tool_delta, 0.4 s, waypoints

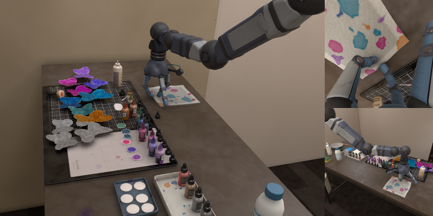R 14 572 1180, 0 100 0, -94 0 -34, 12, tips 0 -13 147, 115 0 129, 0 15 147, -115 0 129. Base. Camera 1489, 3 47 88, 100 -7 0

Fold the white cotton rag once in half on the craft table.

R500500505500500500488t500506500i500500500m500491499r500500500 B500500500
